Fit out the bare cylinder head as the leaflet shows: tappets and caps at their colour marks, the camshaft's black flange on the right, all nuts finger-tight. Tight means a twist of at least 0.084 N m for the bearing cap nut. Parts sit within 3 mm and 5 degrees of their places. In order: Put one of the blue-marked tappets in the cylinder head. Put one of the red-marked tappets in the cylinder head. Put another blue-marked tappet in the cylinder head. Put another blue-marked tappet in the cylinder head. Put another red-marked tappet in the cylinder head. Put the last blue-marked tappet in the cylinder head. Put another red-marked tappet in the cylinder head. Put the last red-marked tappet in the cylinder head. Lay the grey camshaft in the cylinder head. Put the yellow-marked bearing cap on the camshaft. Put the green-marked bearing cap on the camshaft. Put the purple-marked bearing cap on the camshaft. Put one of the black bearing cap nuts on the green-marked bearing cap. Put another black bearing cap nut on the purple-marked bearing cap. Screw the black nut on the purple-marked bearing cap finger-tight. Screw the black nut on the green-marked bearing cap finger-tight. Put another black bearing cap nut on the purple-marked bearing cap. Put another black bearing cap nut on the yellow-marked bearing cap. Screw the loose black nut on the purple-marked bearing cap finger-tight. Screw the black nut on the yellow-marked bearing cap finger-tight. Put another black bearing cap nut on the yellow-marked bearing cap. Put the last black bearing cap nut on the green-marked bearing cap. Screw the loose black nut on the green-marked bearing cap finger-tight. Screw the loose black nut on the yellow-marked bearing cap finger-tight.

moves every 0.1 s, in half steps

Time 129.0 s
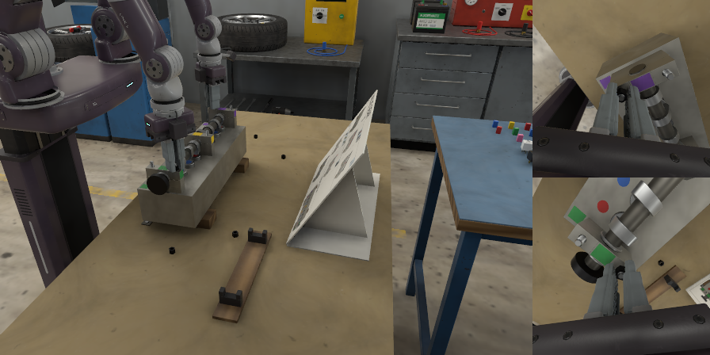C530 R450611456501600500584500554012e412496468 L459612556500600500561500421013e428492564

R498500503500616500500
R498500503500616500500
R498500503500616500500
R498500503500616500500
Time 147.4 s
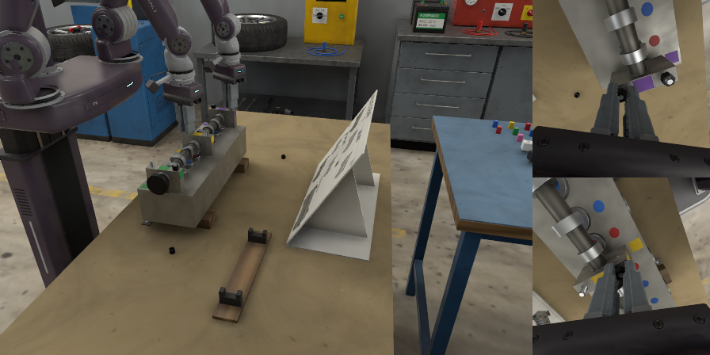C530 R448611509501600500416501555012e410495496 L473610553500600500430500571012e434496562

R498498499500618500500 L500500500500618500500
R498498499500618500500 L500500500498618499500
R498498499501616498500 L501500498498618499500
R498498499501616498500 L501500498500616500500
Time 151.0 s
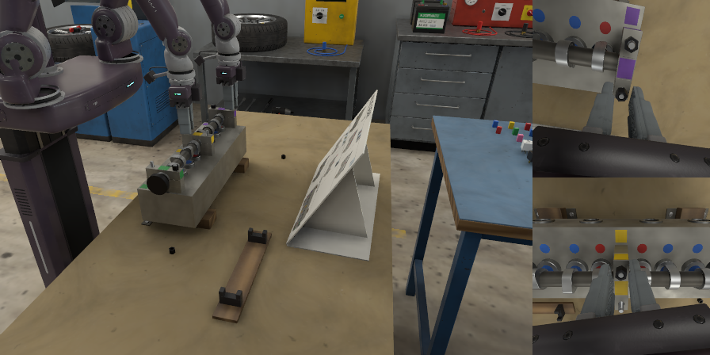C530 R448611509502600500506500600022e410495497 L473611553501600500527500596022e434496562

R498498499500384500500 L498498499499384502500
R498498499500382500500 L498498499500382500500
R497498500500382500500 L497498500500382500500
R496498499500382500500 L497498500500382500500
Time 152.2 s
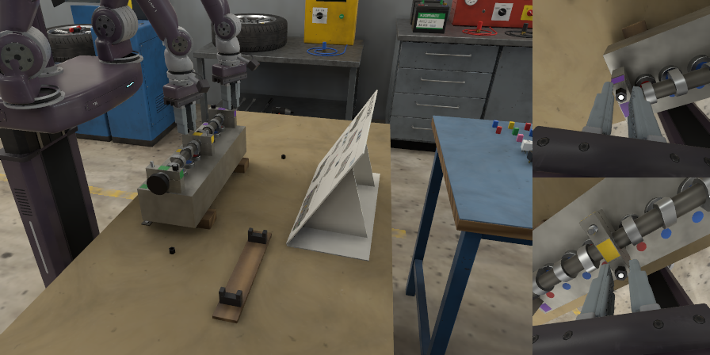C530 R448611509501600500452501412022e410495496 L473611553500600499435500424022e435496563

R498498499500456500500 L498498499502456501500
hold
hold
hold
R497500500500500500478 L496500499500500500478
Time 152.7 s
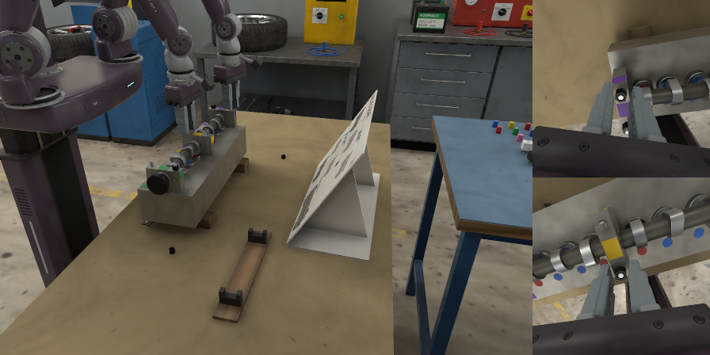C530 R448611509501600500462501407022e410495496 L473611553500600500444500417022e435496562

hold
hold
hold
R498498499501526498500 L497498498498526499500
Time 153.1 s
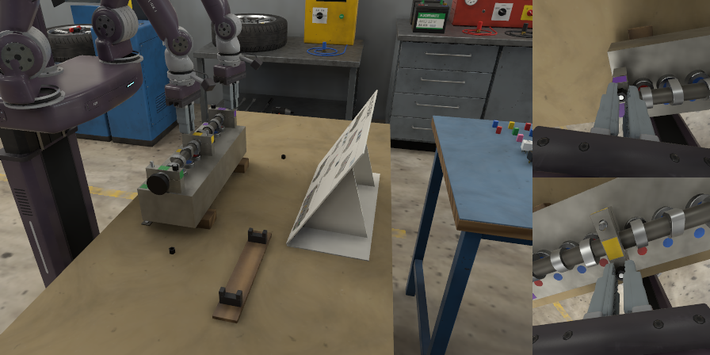C530 R448611509501600500460501408012e410495496 L473611553500600500442500418012e435496562

R498498499501572498500 L497498498498572499500
R498498499500606500500 L498498499500606500500
R498498499500616500500 L498498499500616500500
R498498499500616500500 L498498499498618499500
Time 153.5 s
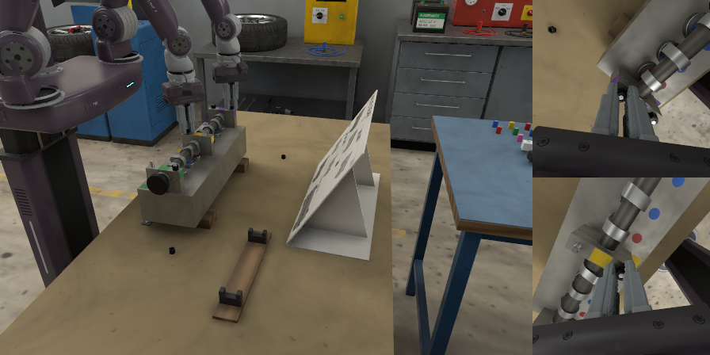C530 R448611509501600500408501461012e410495496 L473611553500600500402500481012e435496562

R498498499500618500500 L498498499498618499500
R498498499500618500500 L498498499500616500500
R498498499500618500500 L498498499500616500500
R498498499501618498500 L498498499500618500500
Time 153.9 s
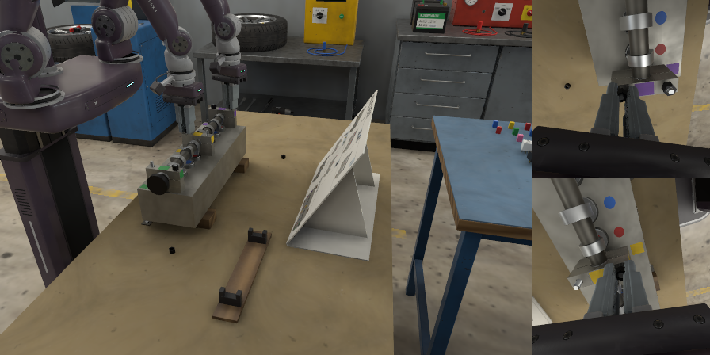C530 R448611509501600500411501546012e410496496 L473611553500600500422500563012e435496562

R498498499501616498500 L498498499500618500500
R498500499500616500500 L498498499498618499500
R498500499500618500500 L498498499498618499500
R498500499501618498500 L500500497500616500500
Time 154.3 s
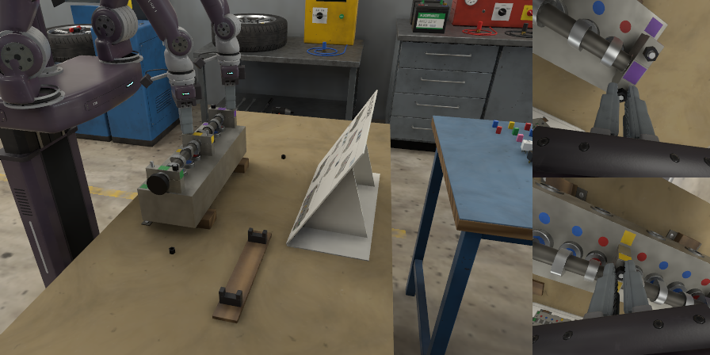C530 R448611509501600500478500597012e410496497 L473611553500600500499500600012e435496562

R498500499501618498500 L500500497500616500500
R498500499501618498500 L500500497498618499500
R498500499503616500500 L500500497498618499500
R498500499503616500500 L500500497498618499500
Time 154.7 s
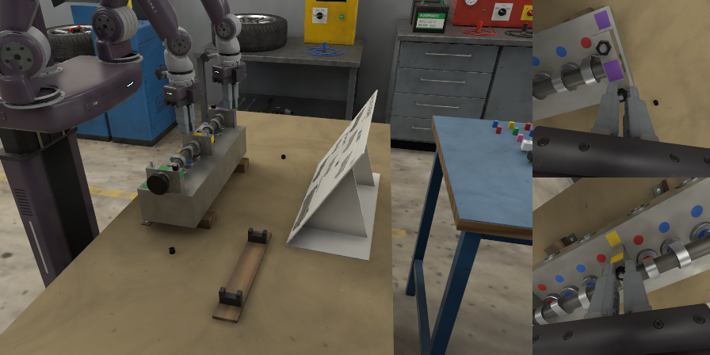C530 R448611509501600500560499580012e410496496 L473611553500600500576501565012e435496562

R498500499500618500500 L500500497500618497500
R498500499500618500500 L500500497500618497500
R498500499501616498500 L500500497500616500500
R498500499501616498500 L498500496500616500500
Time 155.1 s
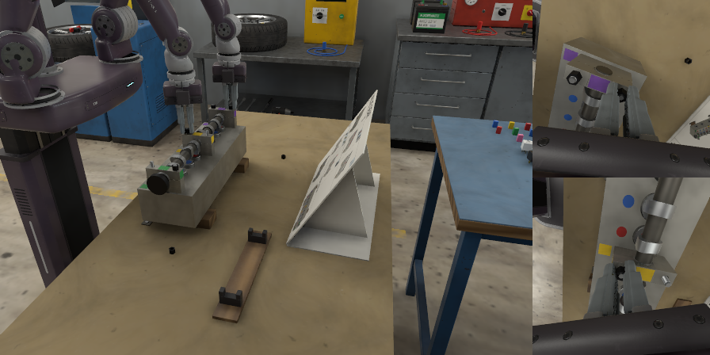C530 R448611509501600500599499516012e410496497 L473611553500600500600500495012e435496562

R498500499501618498500 L498500496498618499500
R498500499501618498500 L498500496498618499500
R498500499501618498500 L498500496498616499500
R498500499500590500500 L498500496498590499500
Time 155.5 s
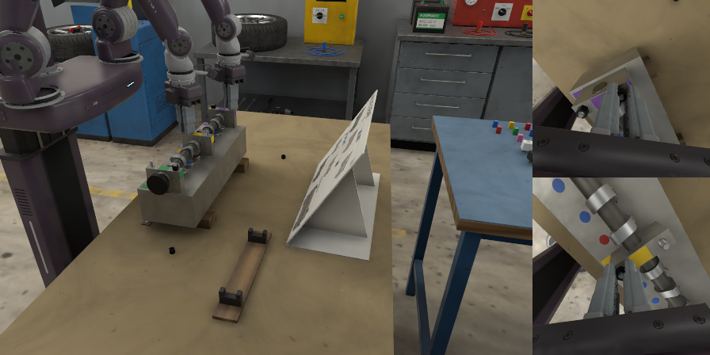C530 R448611509501600500570499428012e410496496 L473611553500600500553500415012e435496562

R498498499500544500500 L497498498500546500500
hold
hold
R497498498501500498510 L497498498500498500510
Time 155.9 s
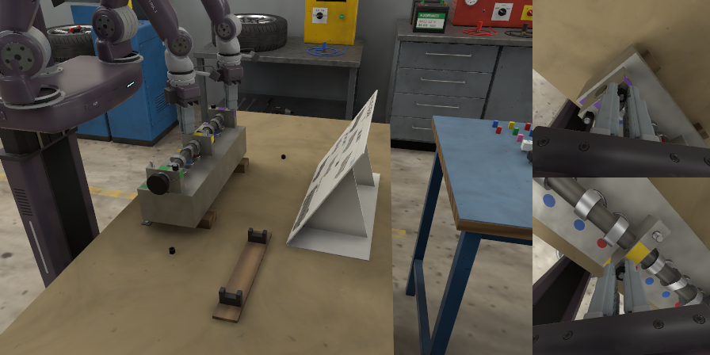C530 R448611509501600500561499421012e410496497 L473611553500600500543500410012e435496562

hold
R498500499500500500500
hold
R497498500500492500500 L498500499498492499500
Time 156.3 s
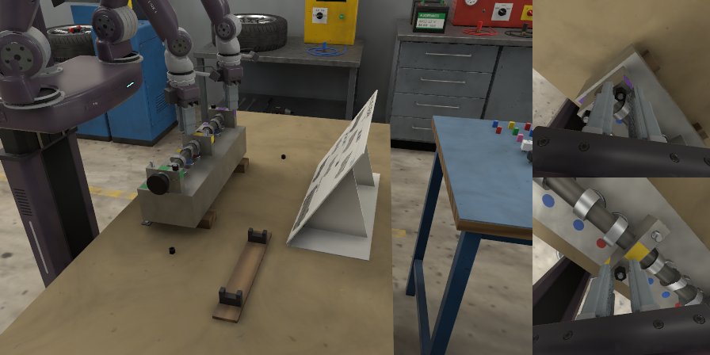C530 R448611509501600500562500421022e410496496 L473611553500600500544500410022e435496562

R497498500500452500500 L498500499500452500500
R498498499500408500500 L497498500500408500500
R498498499500386500500 L497498500500386500500
R498498499500382500500 L497498500500382500500
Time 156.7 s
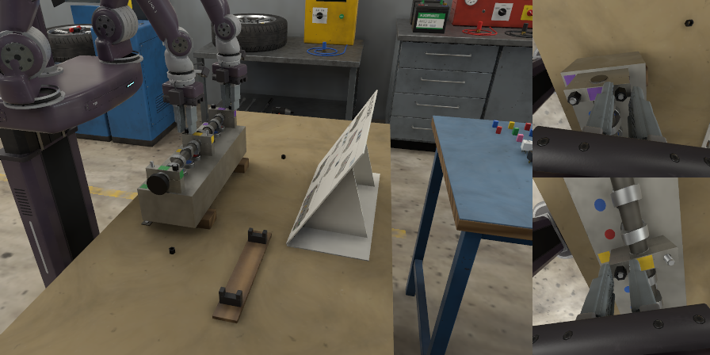C530 R448611509501600500594499466022e410496496 L473611553500600499585500447022e435496562

R497500500500382500500 L498498499502384501500
R497500500500384500500 L498498499502384501500
R498498499500384500500 L498498499500382500500
R498498499500382500500 L497498500500382500500
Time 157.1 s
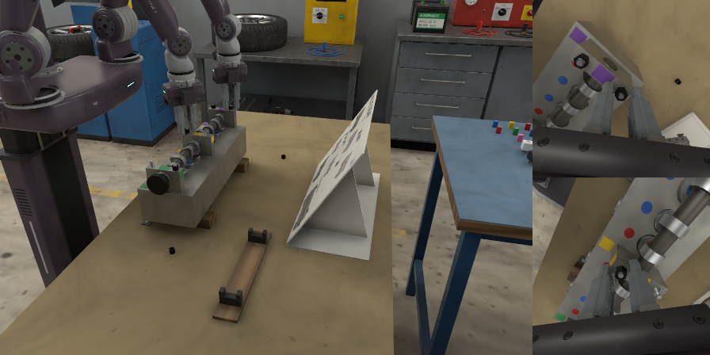C530 R448611509501600500581499559022e410496496 L473611553500600500591500541022e435496562

R497498500500382500500 L497498500500382500500
R496498499500382500500 L498498499500382500500
R498498499500382500500 L498498499500382500500
R498500499500384500500 L498498499502384501500
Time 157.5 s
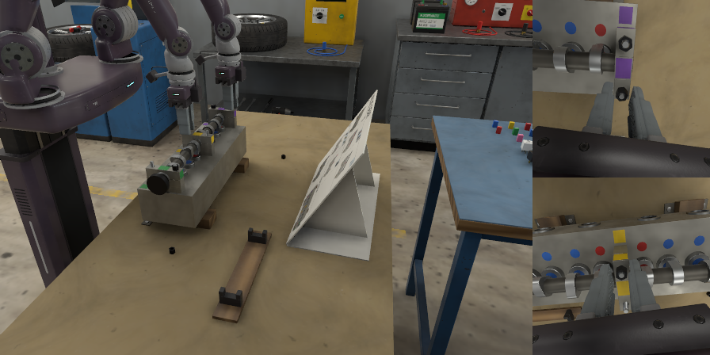C530 R448611509501600501506499600022e410496496 L473611553500600500527500596022e435496562

R498500499498384499500 L497498500500384500500
R497498500498382499500 L497498500500382500500
R497498500500382500500 L496498499500382500500
R497498500500382500500 L498498499500382500500
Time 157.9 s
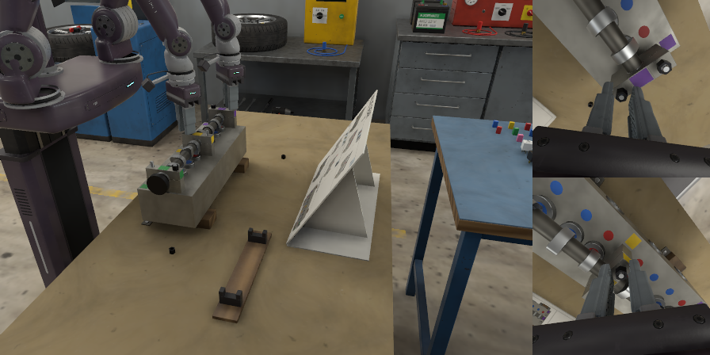C530 R448611509501600501427500569022e410496496 L473611553500600500443500582022e435496562

R498498499500384500500 L498500499500384500500
R498498499498384499500 L498498499500384500500
R498498499498384499500 L498498499500384500500
R497498500500382500500 L497498500500382500500
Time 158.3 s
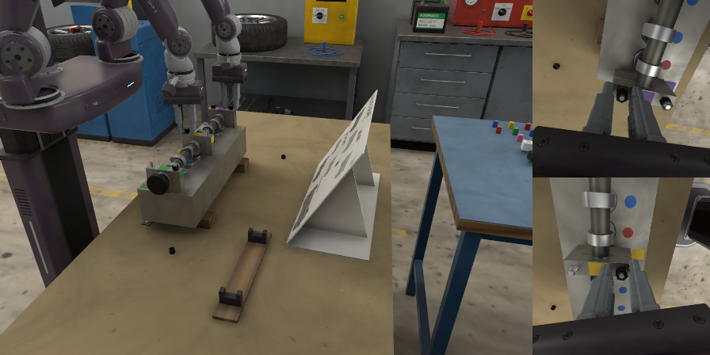C530 R448611509501600500401501489022e410496496 L473611553500600500400500510022e435496562

R497500500500382500500 L497498500500382500500
R498500499500384500500 L498498499500384500500
R498498499500384500500 L498498499500384500500
R498498499498390499500 L497498500501390498500
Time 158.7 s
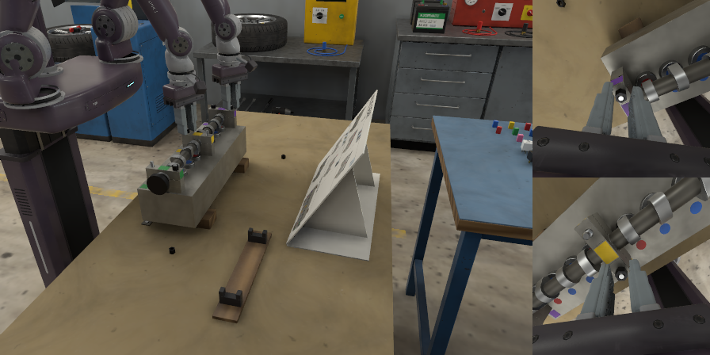C530 R448611509501600500444501417022e411496496 L473611553500600499428499431022e435496562

R497498500498430499500 L497498500503430500500
R496498499
hold
hold
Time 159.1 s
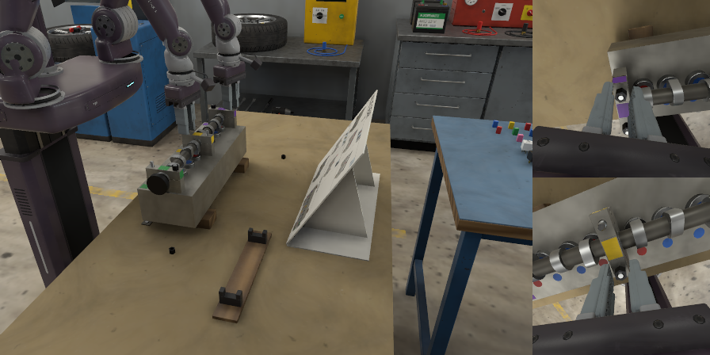C530 R448611509501600500462500407022e410496497 L473611553500600500444500417022e435496562

R498498499501500498478 L498498499498500499478
hold
L496498499500500500500
hold
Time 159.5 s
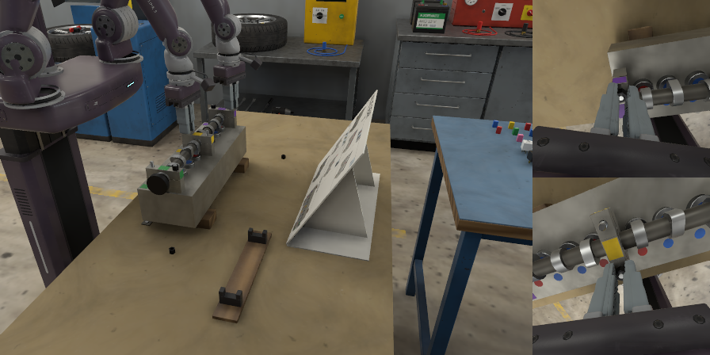C530 R448611509502600500462501407012e410495496 L473611553500600500444500417012e435496562

R498498499500508500500 L496498499500508500500
R498498499500548500500 L496498499500548500500
R498498499500592500500 L496498499500592500500
R498500499502614501500 L496498499500614500500
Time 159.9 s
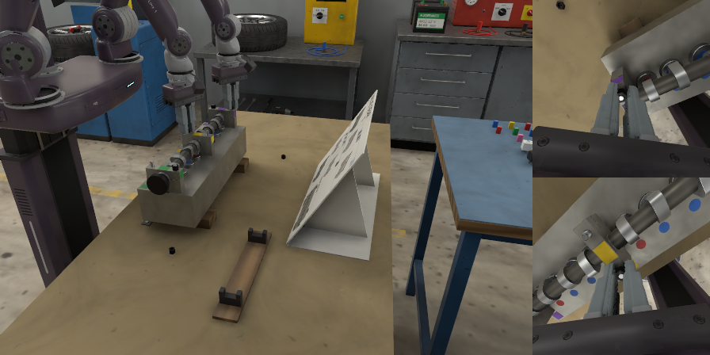C530 R448611509501600500425501433012e410495496 L473611553500600500413500450012e435496562

R498500499502618501500 L497498500500618500500
R498500499500618500500 L497498500500618500500
R498500499500618500500 L497498500500620500500
R498500499500616500500 L498498499500620500500
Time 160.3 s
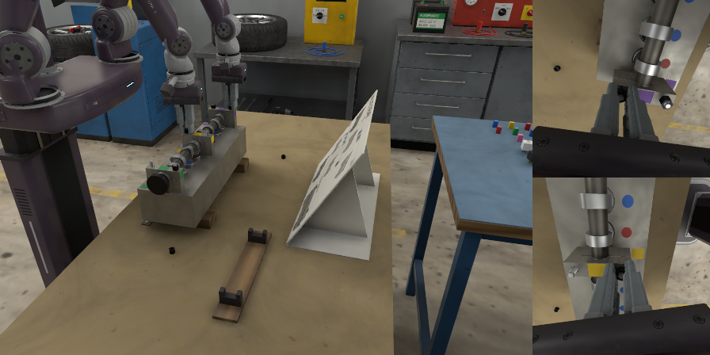C530 R448611509501600501401501515012e410496496 L473611553500600500406500535012e435496562

R498500499500616500500 L500498500500618500500
R498500499500618500500 L500498500500616500500
R498500499500618500500 L500500500500618500500
R498500499500618500500 L500500500500618500500
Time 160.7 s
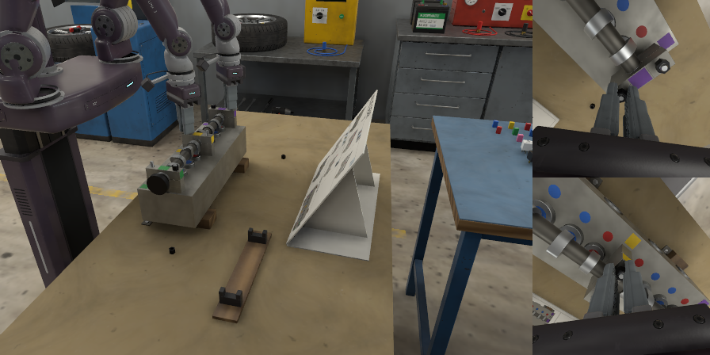C530 R448611509501600500447500585012e411496496 L473611553500600500467500594012e435496562

R498500499500618500500 L501500498498618499500
R498500499500618500500 L501500498498616499500
R498500499500616500500 L501500498500616497500
R498500499501616498500 L500500497500618497500
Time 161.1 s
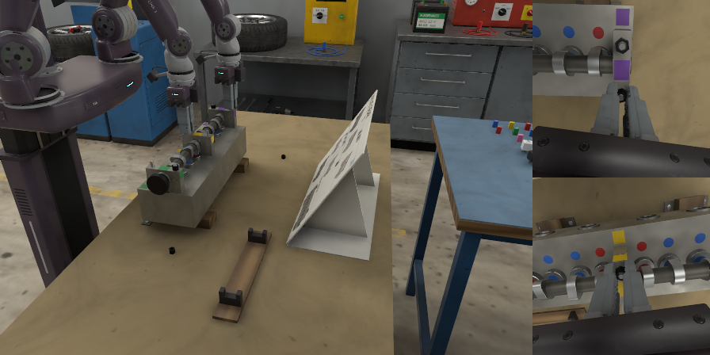C530 R448611509501600500531500595012e411496497 L473611553500600500550500586012e435496562

R498500499501618498500 L500500497501618498500
R498500499503618500500 L500500497500618500500
R498500499503618500500 L500500497500618500500
R498500499500618500500 L500500497498616499500
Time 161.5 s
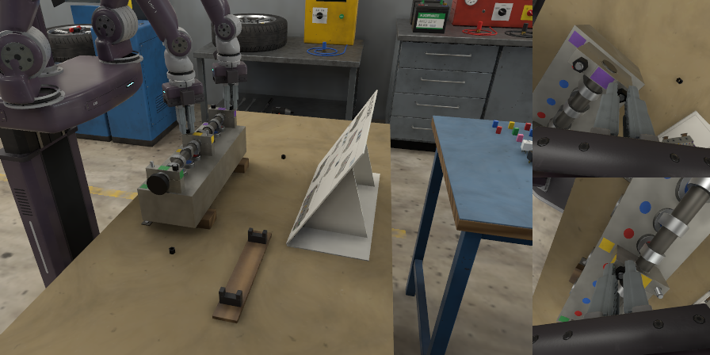C530 R448611509501600500593499537012e410496496 L473611553500600500599500517012e435496562

R498500499500616500500 L498500496498616499500
R498500499500616500500 L498500496498618499500
R498500499501618498500 L498500496498618499500
R498500499501618498500 L498500496498618499500
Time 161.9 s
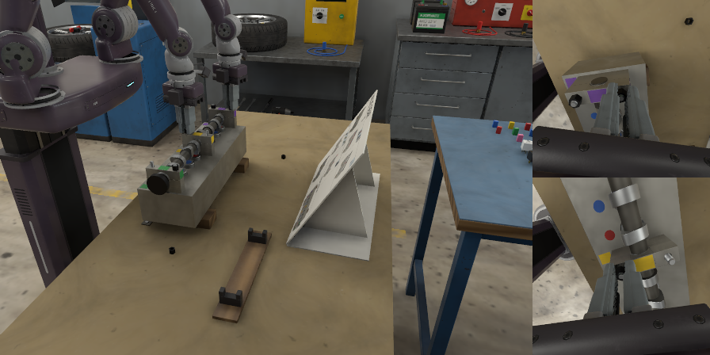C530 R448611509501600500588499453012e411496496 L473611553500600500576500435012e435496562

R497500498500610500500 L498500496498610499500
R497500498500568500500 L498498496498568499500
R497500498500526500500 L497498498500524500500
L497498498500504500500
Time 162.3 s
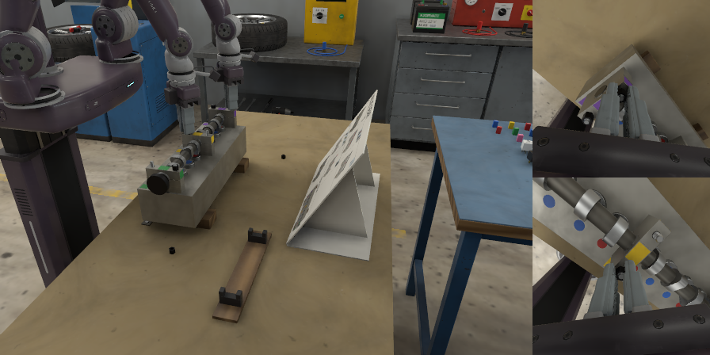C530 R448611509501600500561500421012e411496496 L473611553500600500543500410012e435496562

hold
hold
R497500498500498500510 L497498498500500500510
hold
hold
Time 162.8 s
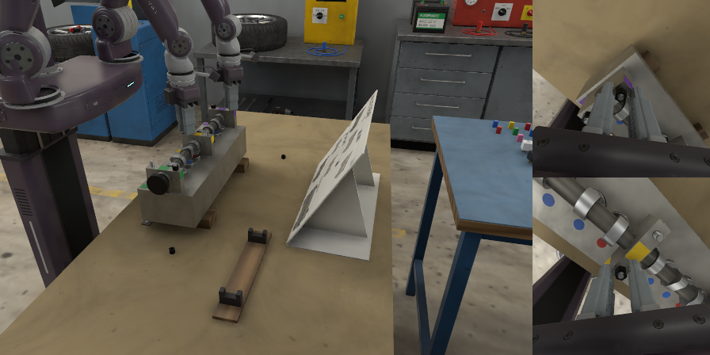C530 R448611509501600500561500421022e411496496 L473611553500600500543500410022e435496562

hold
R500498500500492500500 L498500499500492500500
R500498500500452500500 L498500499500450500500
R497498500500408500500 L498498499500408500500
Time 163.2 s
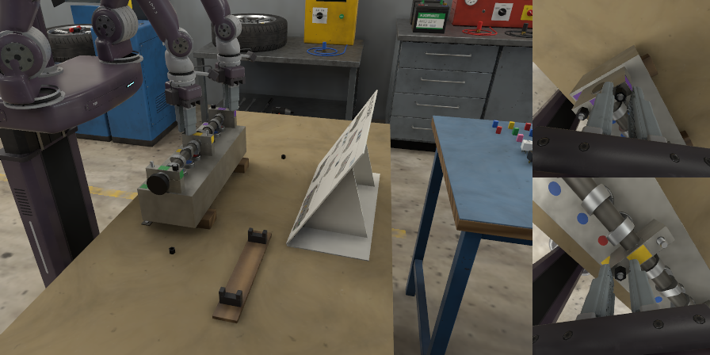C530 R448611509501600500578500438022e411496496 L473611553500600500564500423022e435496562

R497498500501388498500 L497498500500386500500
R497498500501384498500 L497498500501382498500
R498498499498382499500 L497498500501382498500
R498498499498382499500 L498498499500384500500
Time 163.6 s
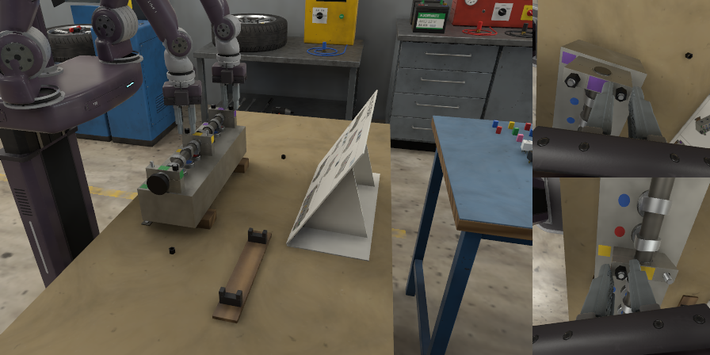C530 R448611509502600500598498520022e410496497 L473611553501600500600499499022e435496562

R498498499500382500500 L498498499499384502500
R498498499500382500500 L498498499500382500500
R497500500500382500500 L497498500502382501500
R497500500500384500500 L496498499500382500500
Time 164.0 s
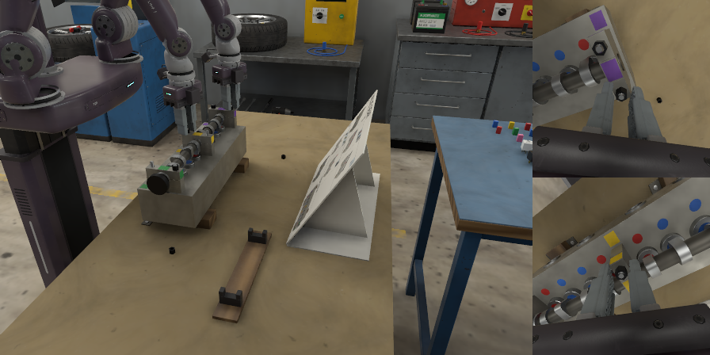C530 R448611509501600501548499588022e410496496 L473611553500600500565500576022e435496562

R498498499499384502500 L498498499500382500500
R498498499498382499500 L498498499500384500500
R497498500500382500500 L497498500500384500500
R497498500500382500500 L497498500500382500500
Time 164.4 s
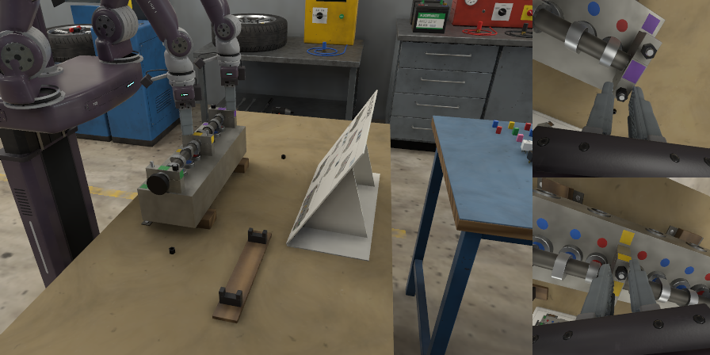C530 R448611509501600501474500597022e410496496 L473611553500600500495500600022e435496562

R498498499500382500500 L498498499500382500500
R498500499498382499500 L498498499500382500500
R498500499498384499500 L498498499500382500500
R497498500500384500500 L497498500500382500500
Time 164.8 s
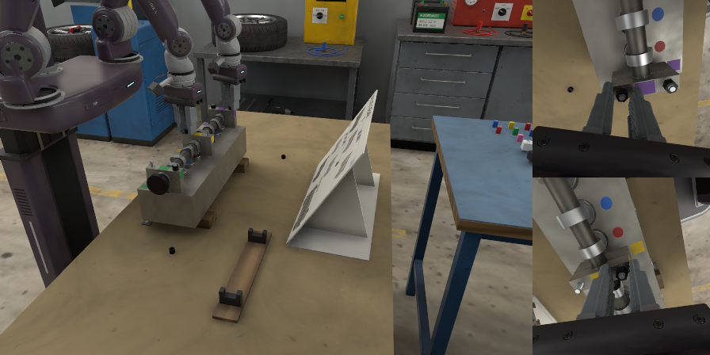C530 R448611509501600500405501532022e411496496 L473611553500600500414500551022e435496562

R497498500500382500500 L497498500500384500500
R498498499498382499500 L498498499500384500500
R498498499498382499500 L498498499500382500500
R497498500500384500500 L498498499501382498500
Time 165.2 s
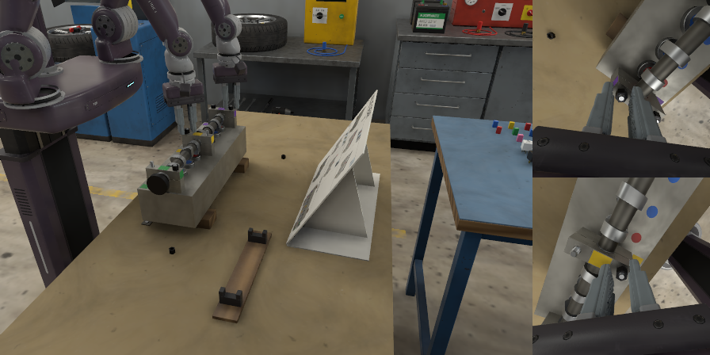C530 R448611509501600500415501448022e411496497 L473611553500600500406500467022e435496562

R497498500500384500500 L497498500501384498500
R497498498500390500500 L496500499500392500500
R497498498500430500500 L497500500500430500500
L498498499
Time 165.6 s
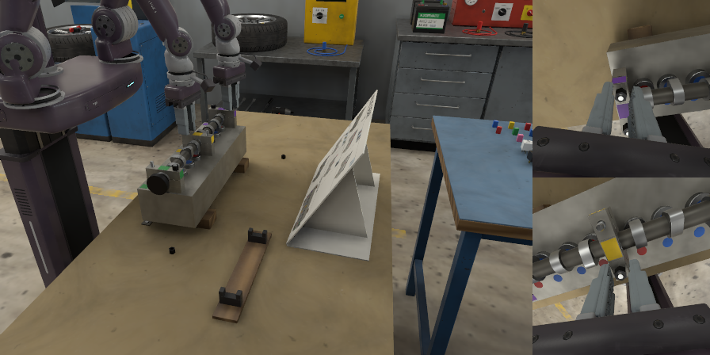C530 R448611509501600500461501408022e411496496 L473611553500600500442500418022e435496562

hold
hold
R497500500501500498478 L497498500500500500478
hold
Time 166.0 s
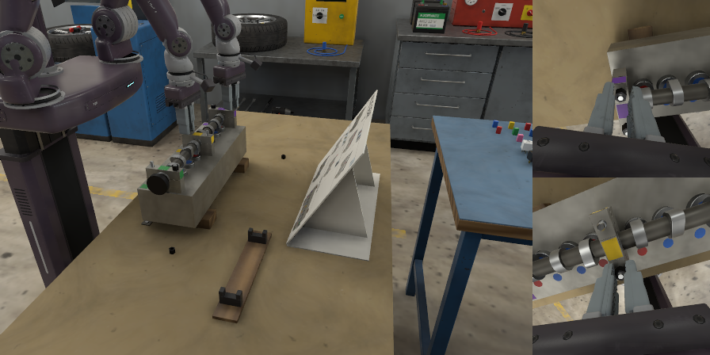C530 R448611509501600501462501407012e410496496 L473611553500600500444500417012e435496562

R498498499500500500500
hold
R498498499500508500500 L498498499500508500500
R498498499500544500500 L498498499500546500500
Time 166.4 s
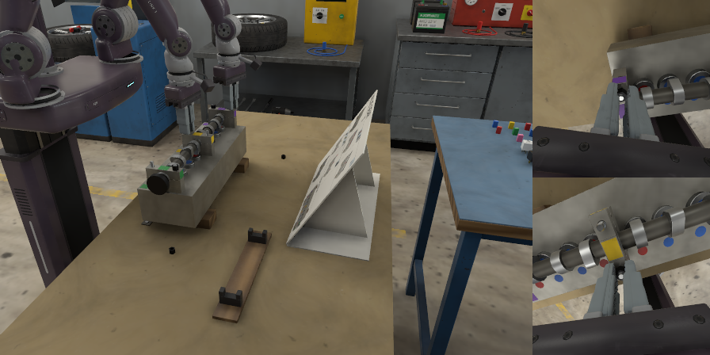C530 R448611509501600501457501410012e411496496 L473611553500600500439500421012e435496562

R498498499500586500500 L498498499500586500500
R498498499500606500500 L498498499500604500500
R498498499500608500500 L498498499500608500500
R498498499500608500500 L498498499498608499500
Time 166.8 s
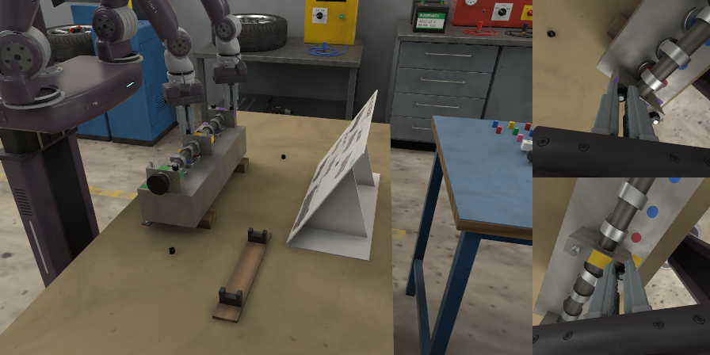C530 R448611509501600500406501465012e411496496 L473611553500600500401500486012e435496562

R498498499500608500500 L498498499498608499500
R498498499500608500500 L498498499500608500500
R498498499500608500500 L498498499500608500500
R498498499500610500500 L498498499500610500500
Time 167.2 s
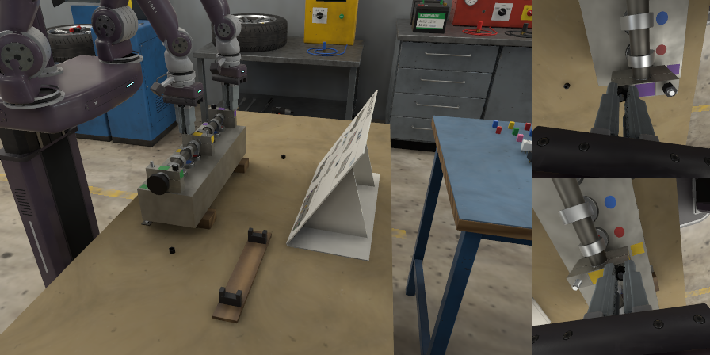C530 R448611509501600500410501544012e411496497 L473611553500600500421500561012e435496562

R498500499500608500500 L498498499500610500500
R498500499501608498500 L498498499500608500500
R498500499501608498500 L498498499498608499500
R498500499500610500500 L500498497498608499500
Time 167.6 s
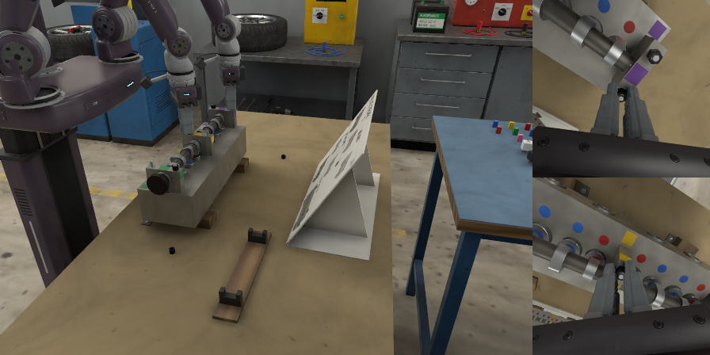C530 R448611509501600500469500595012e411496497 L473611553500600500490500599012e435496562

R498500499500608500500 L500500497500608500500
R498500499501608498500 L500500497500610500500
R498500499501608498500 L500500497498610499500
R498500499503610500500 L500500497498608499500
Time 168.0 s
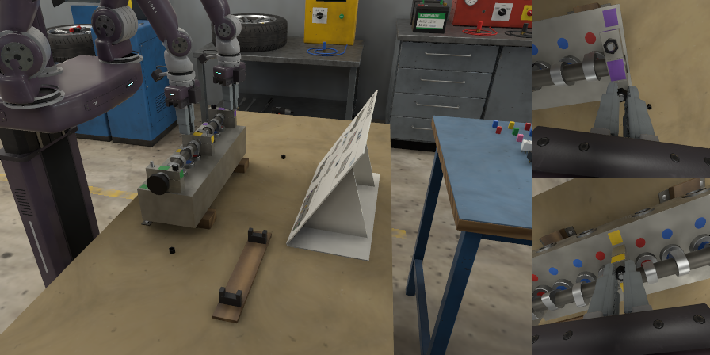C530 R448611509501600500548499588012e411496497 L473611553500600500565501576012e435496562

R498500499503610500500 L500500497500608497500
R498500499500608500500 L500500497501608498500
R498500499500608500500 L500498497500608500500
R498500499501608498500 L500498497500610500500
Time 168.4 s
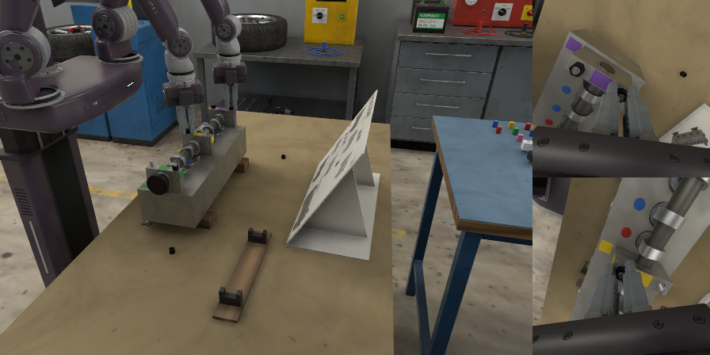C530 R448611509501600500593499536012e411496497 L473611553500600500599500516012e435496562

R498500499501608498500 L498498496498610499500
R498500499501610498500 L498498496498608499500
R498500499500602500500 L498500496498600499500
R498498499500566500500 L498500496500566500500
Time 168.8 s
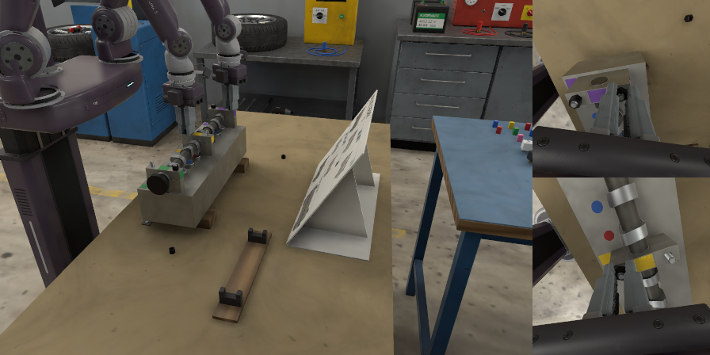C530 R448611509501600500589499454014e411496497 L473611553500600500578500437013e435496562

hold
R498498499 L500498500498506499500
hold
hold
